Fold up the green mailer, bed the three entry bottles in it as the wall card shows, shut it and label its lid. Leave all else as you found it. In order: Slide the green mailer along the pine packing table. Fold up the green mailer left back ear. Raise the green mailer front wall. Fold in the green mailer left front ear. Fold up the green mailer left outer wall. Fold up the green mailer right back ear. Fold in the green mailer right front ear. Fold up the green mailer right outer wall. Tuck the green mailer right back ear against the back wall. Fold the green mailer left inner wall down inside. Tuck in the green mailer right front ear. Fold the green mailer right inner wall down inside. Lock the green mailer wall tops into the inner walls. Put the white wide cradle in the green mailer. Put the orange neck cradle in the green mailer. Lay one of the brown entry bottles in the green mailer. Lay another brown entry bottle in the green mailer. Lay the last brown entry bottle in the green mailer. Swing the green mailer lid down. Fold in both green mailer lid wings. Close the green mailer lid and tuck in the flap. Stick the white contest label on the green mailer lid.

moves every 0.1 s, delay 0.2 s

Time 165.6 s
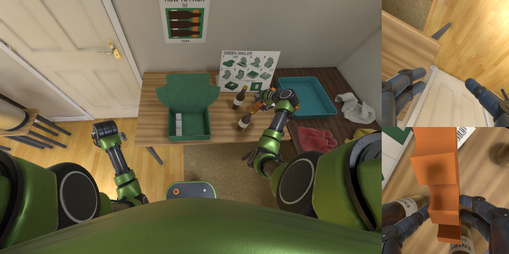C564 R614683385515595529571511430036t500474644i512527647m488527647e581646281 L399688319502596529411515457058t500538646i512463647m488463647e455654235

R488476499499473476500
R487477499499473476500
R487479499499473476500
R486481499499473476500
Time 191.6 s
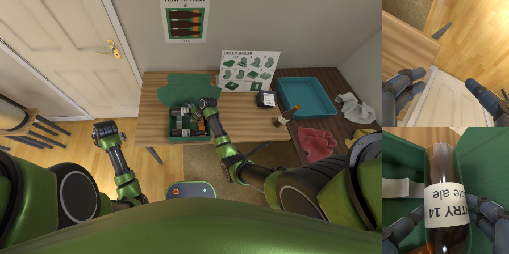C564 R496698376448564556497433574050t500467644i512535646m488534647e554650275 L399688319502596529411515457058t500538646i512463647m488463647e455654235

R503514500500495506500
R505528500500491510500
R506540500500492510500
R505540500
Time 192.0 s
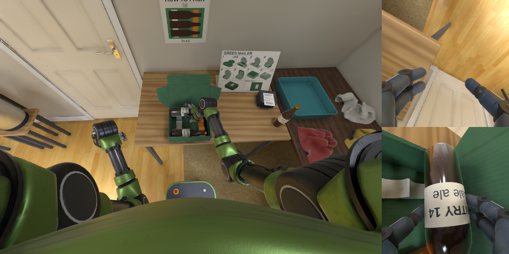C564 R496704376441561553497433574050t500467644i512535646m488534647e554649276 L399688319502596529411515457058t500538646i512463647m488463647e455654235

R503534499
R501526498
R501515498
hold
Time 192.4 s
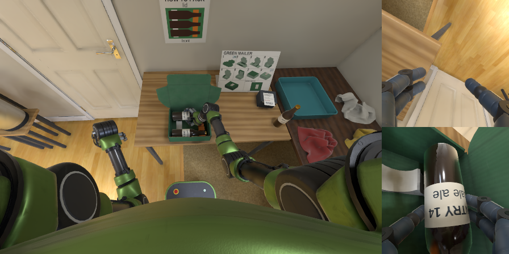C564 R497715376438559552498433574050t500467644i512535646m488534647e554648279 L399688319502596529411515457058t500538646i512463647m488463647e455654235

hold
hold
R502501499t500525493i500478495m500479495
Rt500509498i500492499m500493499
R501500499t500499500i500501500m500501500
